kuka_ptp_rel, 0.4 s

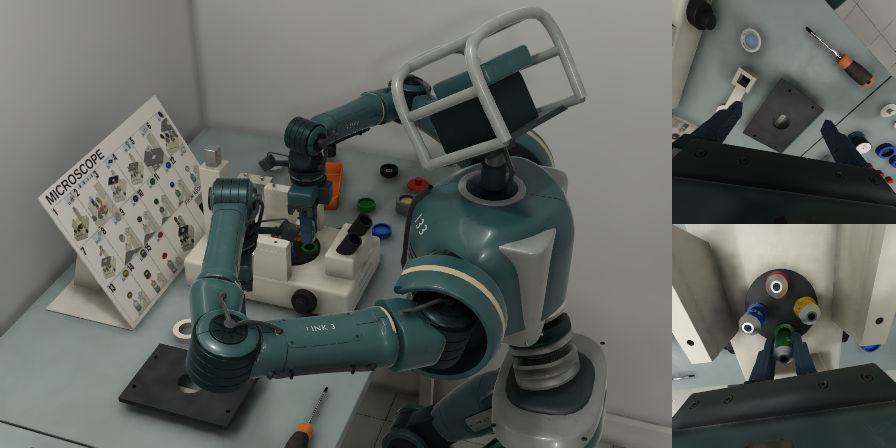R joints 88 45 -80 116 -88 98 -114, 396 -158 120, 0 0 -100, 10 -99 0, 23. L joints 104 44 -88 115 -76 96 -85, 392 154 180, 1 0 -100, -39 92 0, 110. Torso joints 296. Base. Camera -169 1226 1161, 29 -77 -56, -94 -34 -1

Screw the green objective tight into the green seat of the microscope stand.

R: PTP_REL {A1 -0.82, A2 0.26, A3 -0.45, A4 0.13, A5 -0.96, A6 -0.68, A7 -0.25}
R: GRIP(0.0)
